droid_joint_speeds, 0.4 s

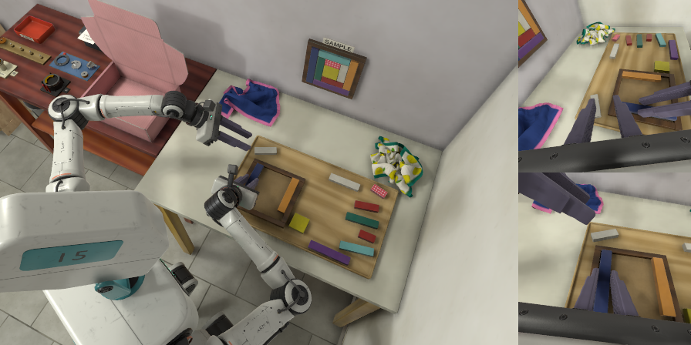R joints 64 6 -73 106 -153 90 62, 510 98 47, 65 27 -71, 38 -92 0, 24. L joints 92 65 -87 108 -84 44 -5, 568 180 130, 53 -55 -64, -73 -69 -1, 36. Torso joints 244. Base. Camera 162 -316 1131, 32 34 -89, 74 -68 0

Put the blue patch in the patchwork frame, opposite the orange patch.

[0.10, 0.05, -0.16, 0.01, 0.01, -0.11, 0.16, 0.86, 0.00, 0.00, 0.00, 0.00, 0.00, 0.00, 0.00, 0.72, 0.002, 0.000, 0.000, 0.000]
